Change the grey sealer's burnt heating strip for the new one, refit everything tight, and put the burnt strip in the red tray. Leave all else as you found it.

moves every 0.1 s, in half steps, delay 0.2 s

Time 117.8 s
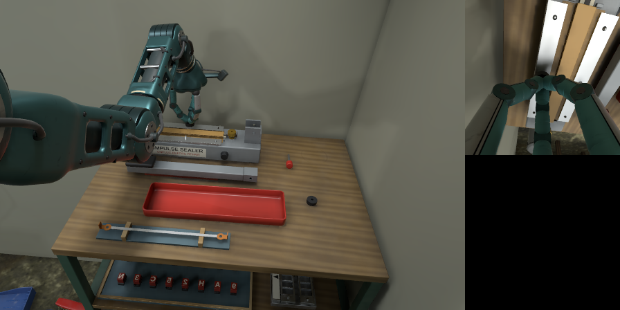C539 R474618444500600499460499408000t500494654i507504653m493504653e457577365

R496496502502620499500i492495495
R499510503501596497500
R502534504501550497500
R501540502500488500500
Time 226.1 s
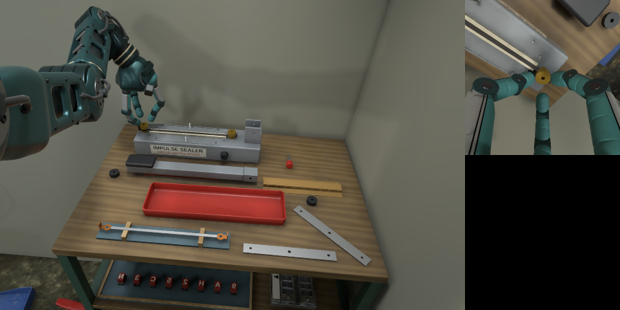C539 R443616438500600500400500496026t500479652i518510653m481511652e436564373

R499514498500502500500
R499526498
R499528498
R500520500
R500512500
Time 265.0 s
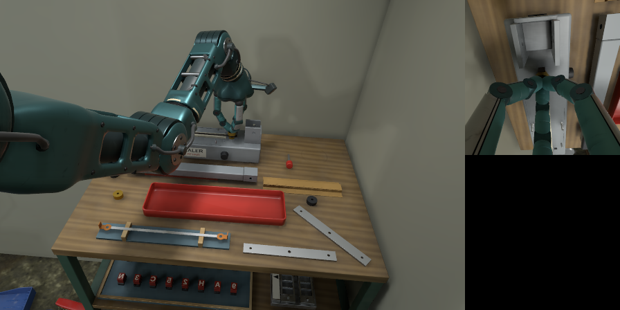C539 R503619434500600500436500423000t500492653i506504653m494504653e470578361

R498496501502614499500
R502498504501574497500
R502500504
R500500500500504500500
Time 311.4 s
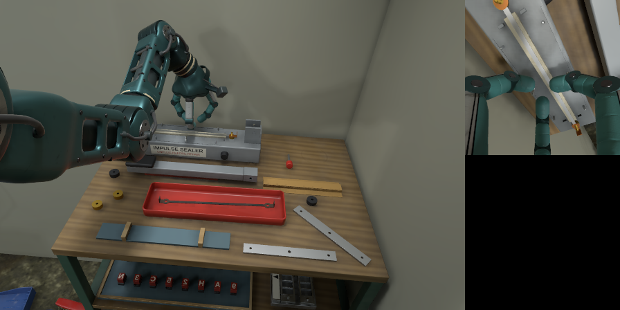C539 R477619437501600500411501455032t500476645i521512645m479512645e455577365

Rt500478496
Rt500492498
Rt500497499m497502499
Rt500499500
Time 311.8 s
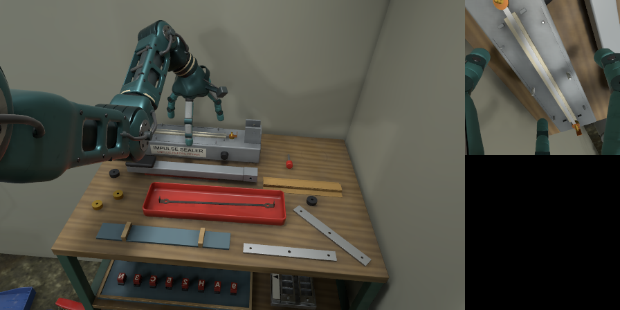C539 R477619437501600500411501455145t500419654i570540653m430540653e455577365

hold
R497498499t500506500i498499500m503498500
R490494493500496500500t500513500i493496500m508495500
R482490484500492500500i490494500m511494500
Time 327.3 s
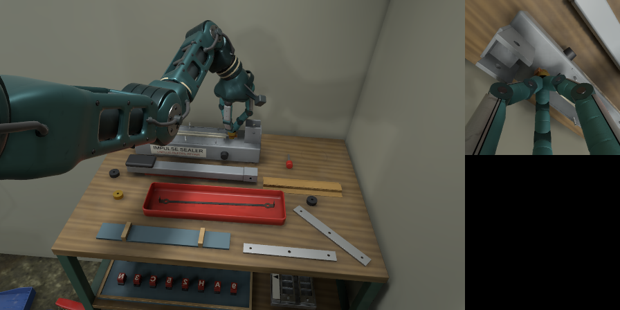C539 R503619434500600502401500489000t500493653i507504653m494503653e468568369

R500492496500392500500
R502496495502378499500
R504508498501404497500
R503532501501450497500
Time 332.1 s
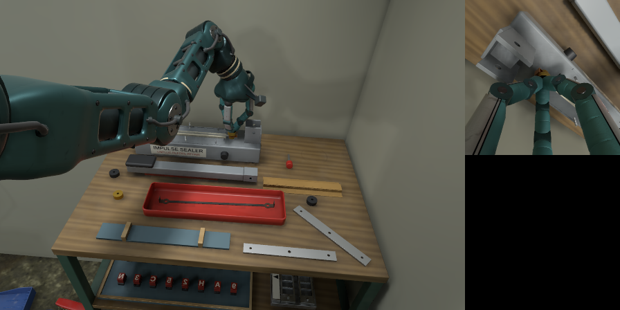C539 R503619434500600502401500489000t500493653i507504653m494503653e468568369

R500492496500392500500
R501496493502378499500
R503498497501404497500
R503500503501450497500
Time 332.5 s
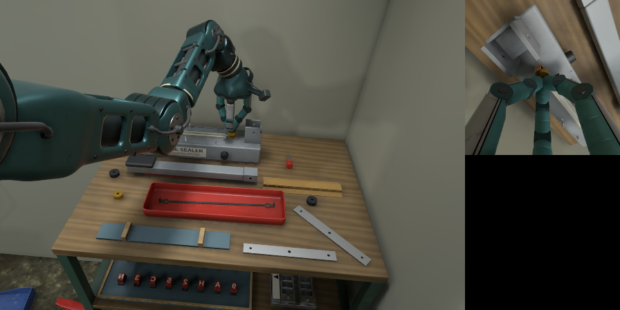C539 R502617434499600500412499453000t500492653i507504653m494504653e468574364

hold
Rt500505498i494497497m507496497
hold
hold
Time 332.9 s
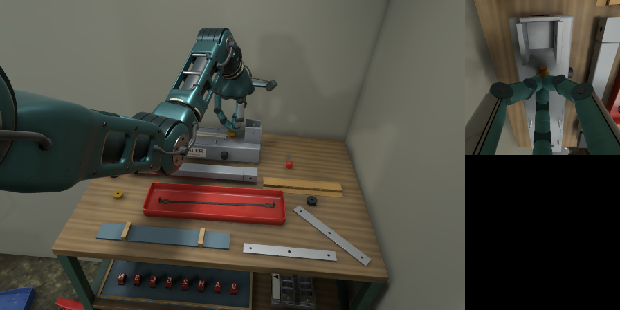C539 R503617434500600501440501420000t500492653i507504653m494504653e471579360

R499500498t500505497m506496496
R499502498
hold
Rt500504498
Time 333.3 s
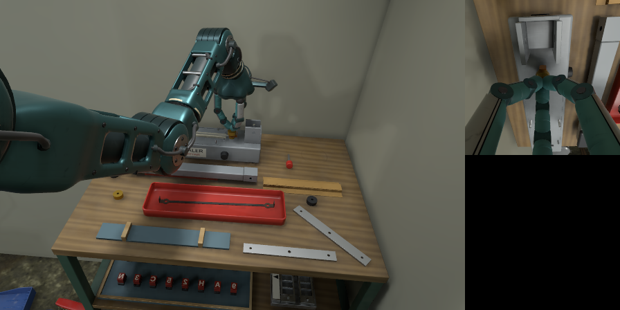C539 R503617434500600501440501420000t500492653i507504653m494504654e471579360

hold
Ri495497497
R500502500
R500520500
R500536500500510500500m506497497
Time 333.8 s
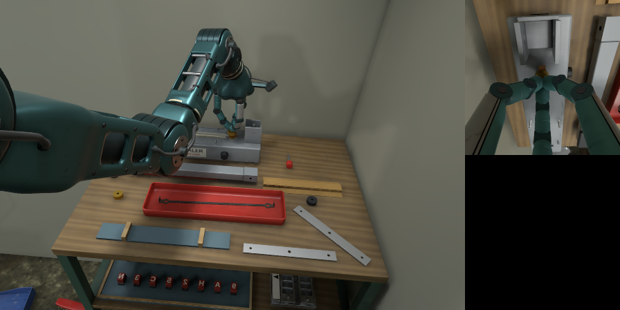C539 R503617434500600501440501420000t500492653i507504653m494504653e470579360

R499530498499552503500
R499530498497596503500t500506496i492495495m508495495
R498530501495620502500t500507497
R497526499496616502500i492495496
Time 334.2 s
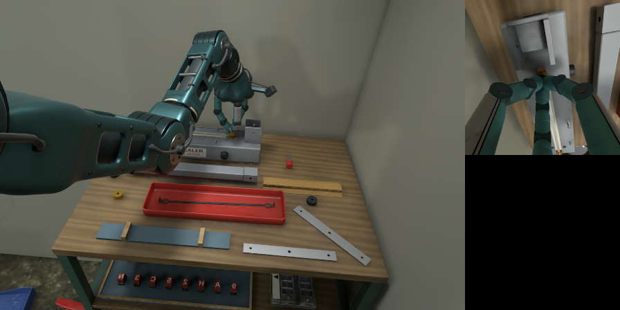C539 R503619434500600502423501436000t500492653i507504652m494503653e470578361

R499508498496576502500
R499492498496522502500t500507497i491495496m509495496
R499488498497458499500
R499490498500406500500
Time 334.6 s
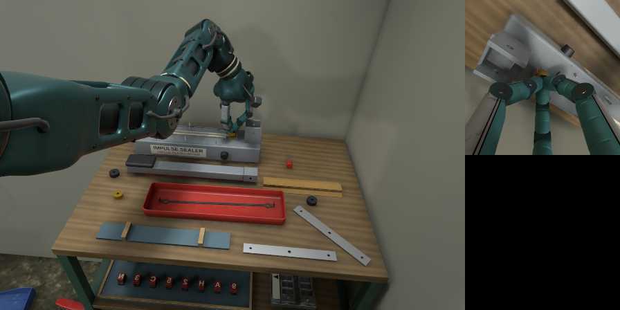C539 R503619434499600501400499496000t500493653i507504653m494504653e468567369

R499496494500382500500
R501500497502386499500
R503520501502426499500
R503536503502478499500
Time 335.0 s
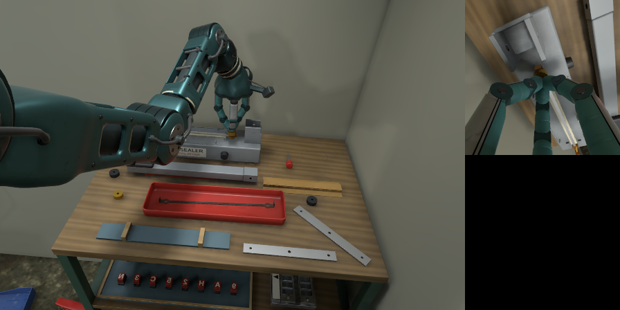C539 R503617433499600500423500436000t500493653i507504653m494504653e469576363

R500530500500544500500
R497530497496596502500
R497530499495620502500
R497526499495618502500
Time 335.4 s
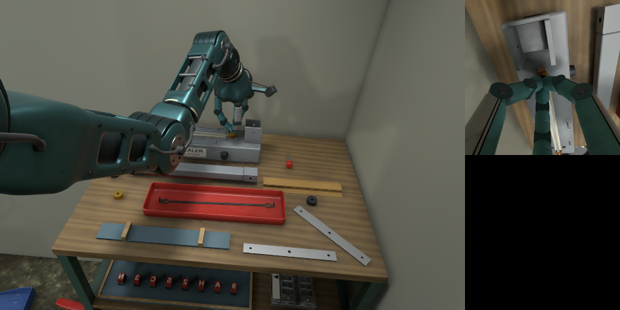C539 R503619434500600502424502436000t500492653i506504653m494503653e470578361

R497510499496578502500
R497492499497524499500
R497490499497458499500
R499490498500408500500
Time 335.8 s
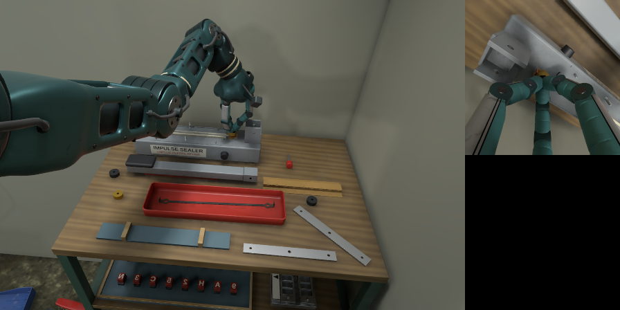C539 R503619434499600501400499495000t500492653i507504653m494503653e468567369

R501496493500384500500
R503500497502386499500
R503520501501426497500
R501536502500480500500
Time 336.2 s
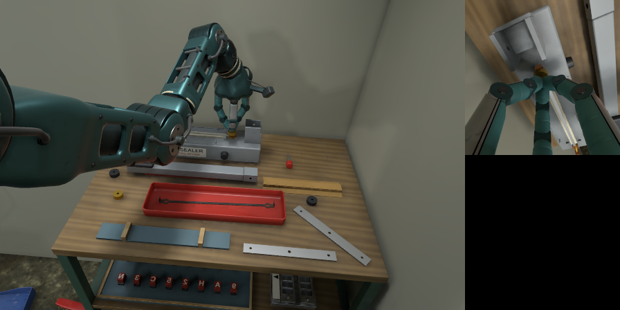C539 R503617433499600500423500436000t500492653i507504653m494504653e469576363

R498532501498544501500
R497530497497594503500
R497530499497620503500
R497526499496618502500
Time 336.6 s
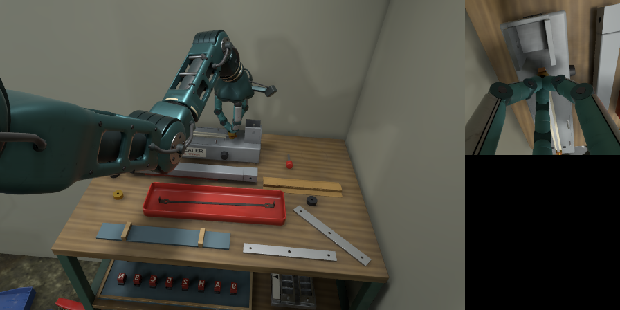C539 R503619434500600502423501436000t500492653i506504653m494503653e470578361

R497510499496578500500
R497492499496524500500
R497490499498458501500
R499490498500408500500
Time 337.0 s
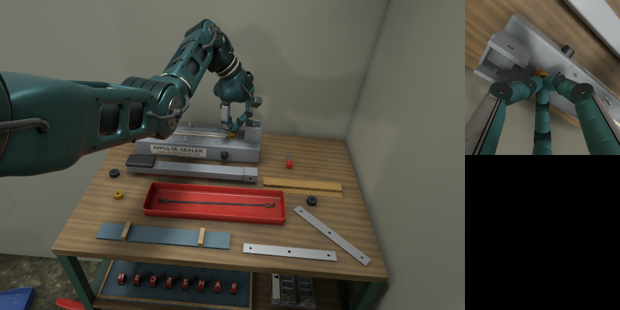C539 R503619434500600501400500495000t500492653i507504653m494503653e468567369

R501496493499384498500
R503500497501386497500
R502520499502426499500
R501536502500478500500
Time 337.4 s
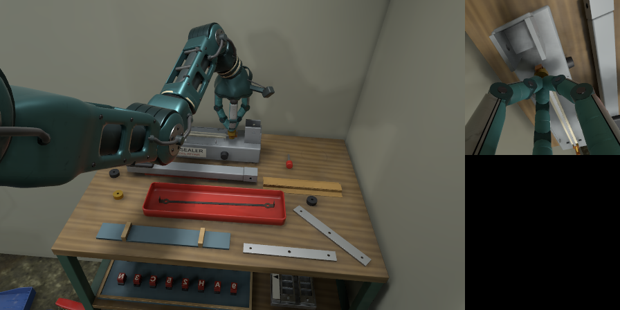C539 R503617434500600500423500436000t500492653i507504653m494504653e469576363

R498530501498544501500
R497530499496594502500
R497530499497620503500
R497526499496618502500
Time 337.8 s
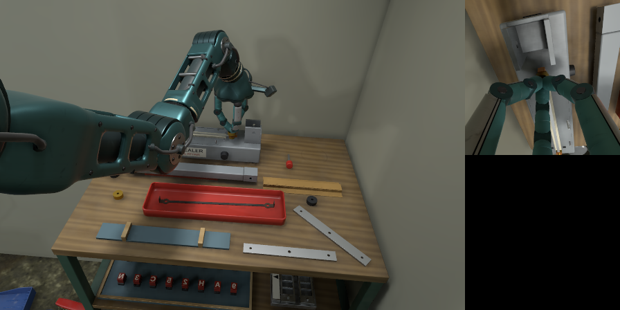C539 R503619434500600502423501436000t500492653i506504653m494503653e470578361

R499510498496578502500
R499492498496524500500
R499490498497458499500
R497490499500408500500
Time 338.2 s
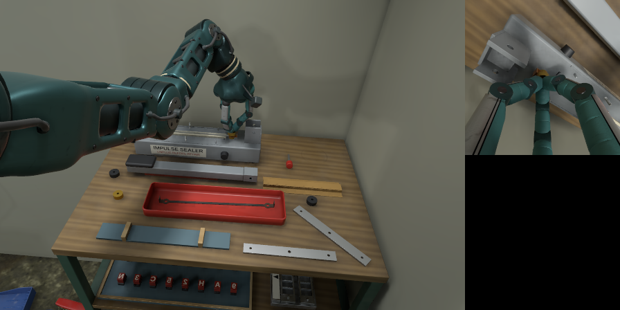C539 R503619434499600501400499495000t500492653i507504653m494503653e468567369

R499496494500384500500
R503500497501386497500
R504520500501426497500
R501536502500480500500
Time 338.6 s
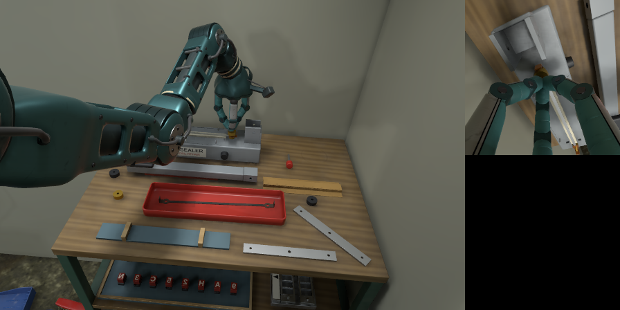C539 R502617433499600500423500436000t500492653i507504653m494504653e469576363

R498530501499544503500
R497530497497594503500
R497530499496620502500
R497526499496618502500
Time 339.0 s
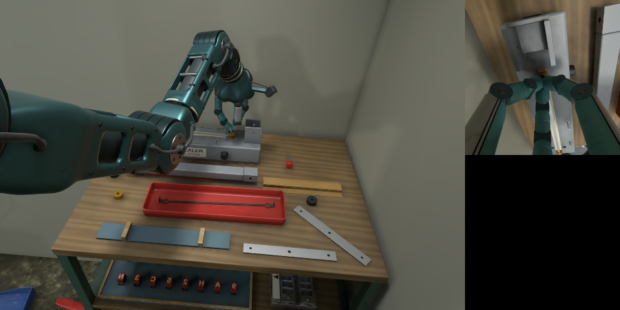C539 R503619434500600502423501436000t500492653i506504653m494503653e470578361

R497510499496578502500
R497492499496524500500
R497490499496458500500
R499490498500408500500
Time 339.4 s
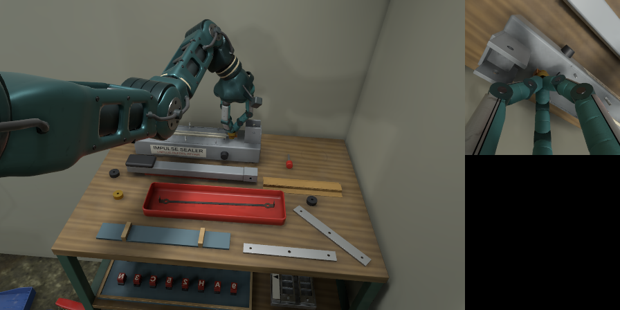C539 R503619434499600501400499495000t500492653i507504653m494503653e468568369

R499496494500384500500
R501500497501384497500
R503520501501426497500
R503538501502478499500
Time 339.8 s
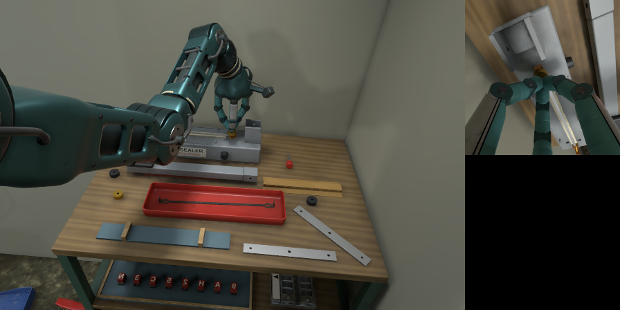C539 R502617433499600500423499436000t500492653i507504653m494504653e469576363

R500530500499544503500
R499530498497596503500t500506497i493496496m508495496
R497530499495620502500t500507497i492495496m509495496
R497526499496618502500
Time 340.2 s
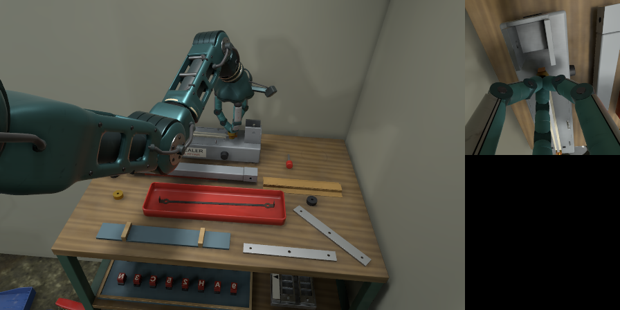C539 R503619434500600502423501436000t500492653i506504653m494503653e470578361

R497510499496578502500
R497492499496524500500m509495495
R499490498497458499500
R499492498500408500500i491495495
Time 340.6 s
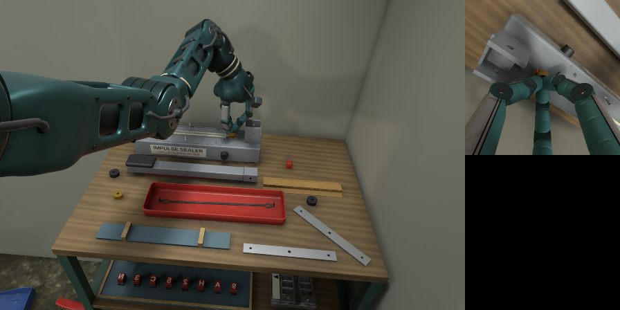C539 R503619434499600501400499495000t500492653i507504653m494503653e468567369

R499496494500382500500
R501496497501386497500
R504500500501426497500
hold
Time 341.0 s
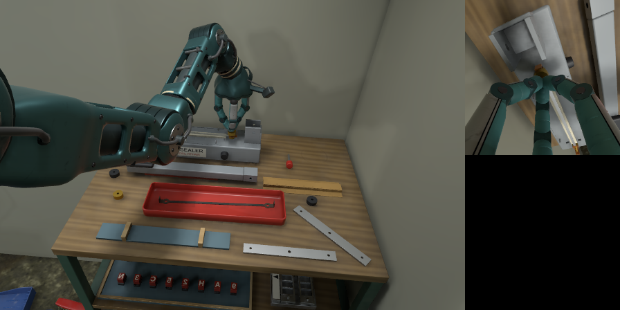C539 R502617434499600500423500436000t500492653i507504653m494503654e469576363

hold
R497500499500500500500t500505498i494497497m507496497
hold
R499502498m506496496
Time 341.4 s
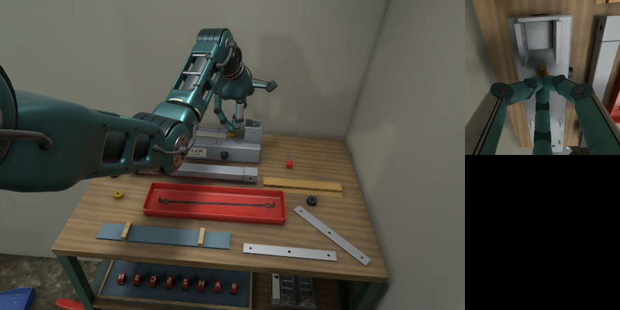C539 R503617434500600500439500421000t500492653i507504653m494503654e471579360

R500520500t500505497
R500538500500508500500
R499532498498550501500
R499532498497594503500t500507496i492495495m509495495
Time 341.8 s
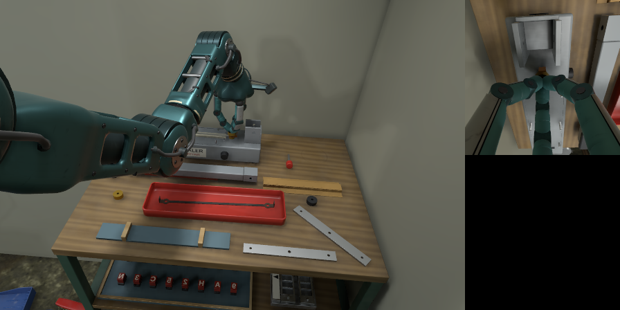C539 R503619434500600501439501421000t500492653i507504653m494503653e470579360

R498530501495620504500
R497526499496616502500t500508497i491495496
R499510498496576500500i491495496m509495496
R499492498497524499500
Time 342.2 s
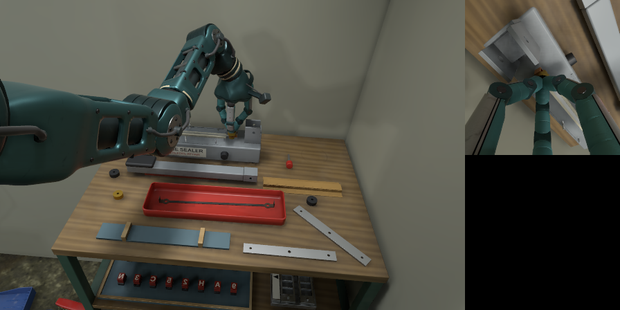C539 R503619434499600502403500474000t500492652i507504652m494503652e468573365

R499490498498458501500
R499490498500406500500
R500496496500382500500m510494494
R501500497502386499500
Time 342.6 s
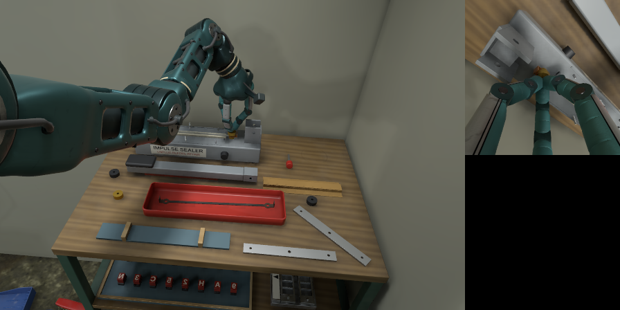C539 R503618434499600500403499474000t500493653i507504653m494504654e468570368

R502520499502426499500
R503536501500478500500
R500530500498544501500
R497532499496596502500
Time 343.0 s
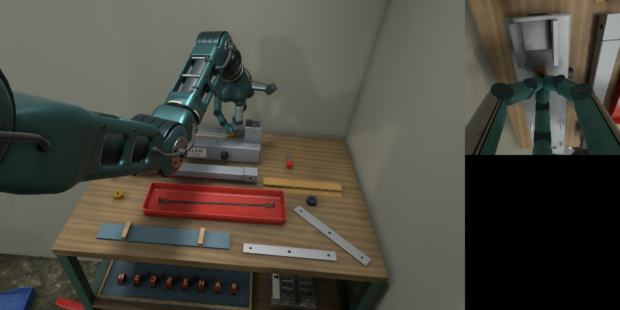C539 R503619434500600501439501421000t500493653i506504653m494503653e470579360

R497532499496620502500
R497528499496618502500
R499510498496578502500
R499494498496524502500
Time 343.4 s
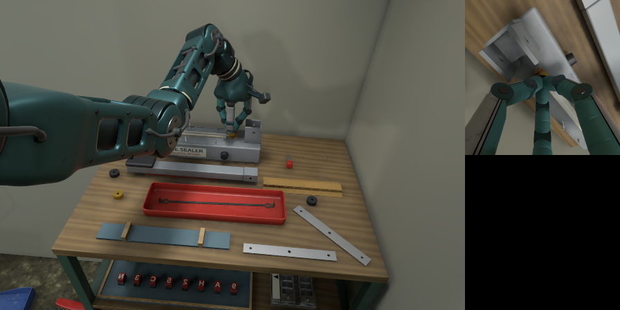C539 R503619434500600502404501474000t500493653i506504653m494503653e468573365

R499490498496458502500
R499490498500408500500
R500494496501384497500
R501500497501386497500
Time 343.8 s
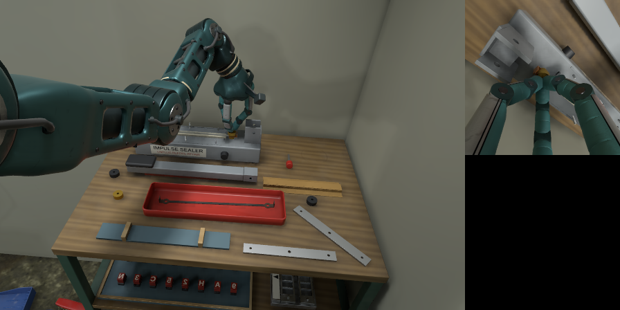C539 R503618434499600500404499474000t500493653i507504653m494504653e468570368

R502520499501426497500
R503538501500478500500
R500532500499544503500
R499532498497596503500
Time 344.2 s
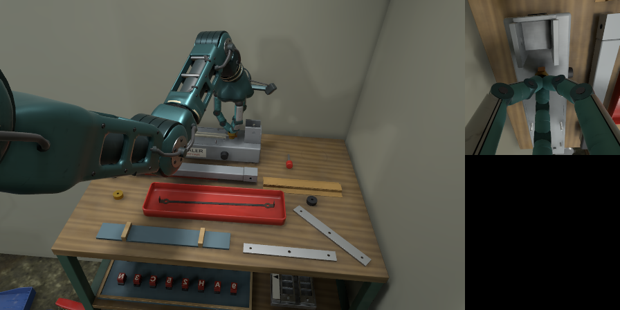C539 R503619434501600501439501421000t500493653i506504653m494503653e470579360

R497532499495620502500
R497528499496618502500
R499510498496578502500
R499494498496524500500
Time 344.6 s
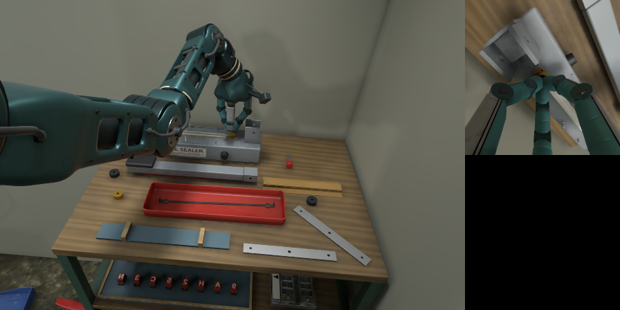C539 R503619434500600502404500473000t500493653i506504653m494503653e468573365

R497490499496458500500
R499490498500408500500
R499494494502384499500
R503500497502386499500
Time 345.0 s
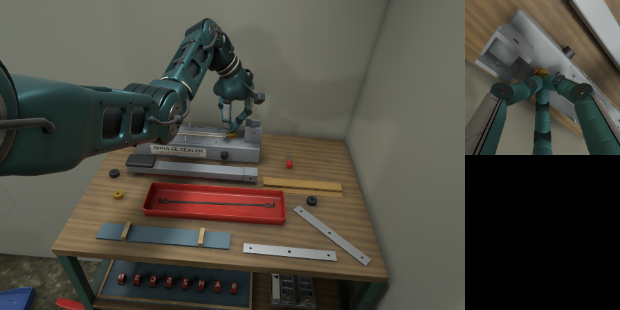C539 R503618434499600500404499474000t500493653i507504653m494504653e468570368

R503520501501426497500
R503538501500478500500
R498532501498544501500
R497532497497596503500
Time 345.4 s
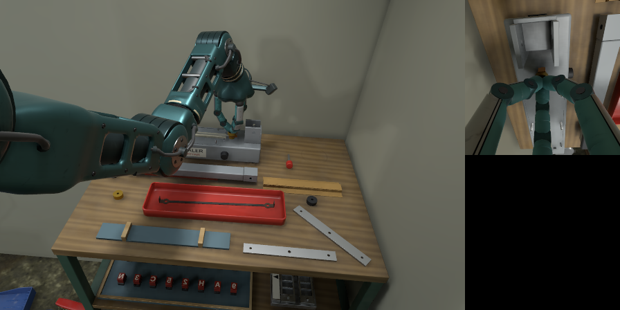C539 R503619434500600501439501421000t500493653i506504653m494503653e470579360

R497532499497620503500
R497528499496618502500
R497510499496578500500
R497494499496524500500
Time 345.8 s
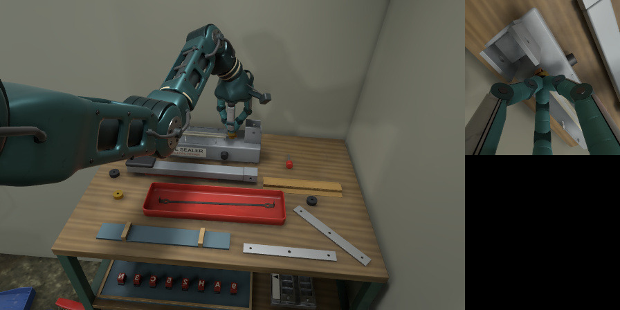C539 R503619434500600502404500473000t500493653i506504653m494503653e468574365

R497490499496458502500
R499490498498408501500
R501494493500382500500
R503500497502386499500
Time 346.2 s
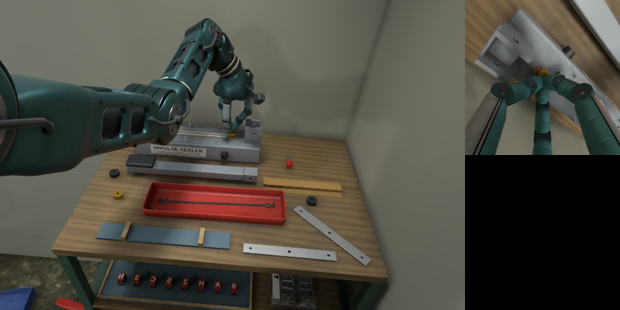C539 R503618434499600500403499474000t500493653i507504653m494504653e468570368

R503520501502428499500
R501538502502478499500
R498532501500544500500
R497532497496594502500
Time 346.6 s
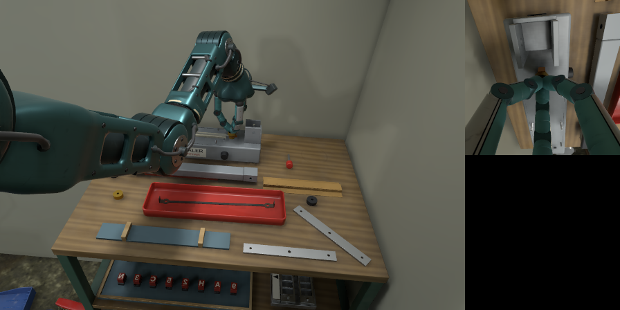C539 R503619434500600501438501421000t500493653i506504653m494503653e470579360

R497532499495620504500
R497528499495618504500
R497510499496578502500
R497494499496524500500
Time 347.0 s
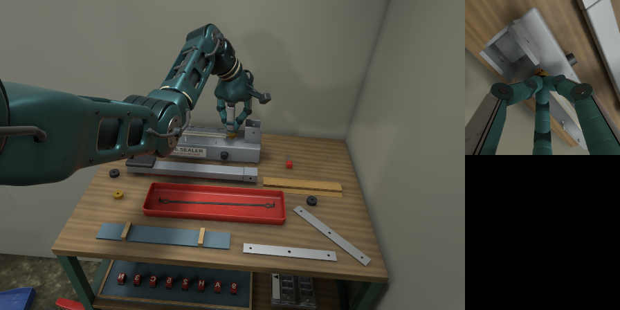C539 R503619434500600502403500474000t500493653i506504653m494503653e468573365

R497490499497458499500
R499490498500408500500
R499496494500382500500
R502500495501386497500
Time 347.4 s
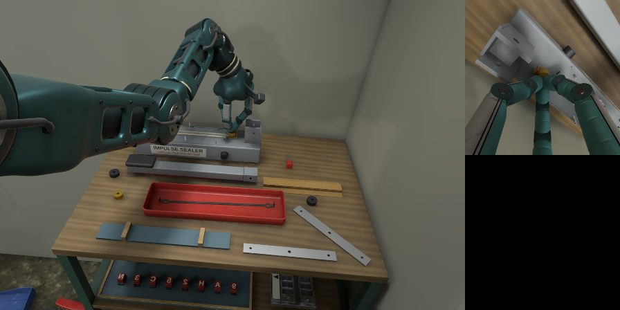C539 R503618434499600500403499474000t500493653i507504653m494504653e468570368

R504520498501426497500
R503536503500480500500
R498530501499544503500
R497532499497594503500
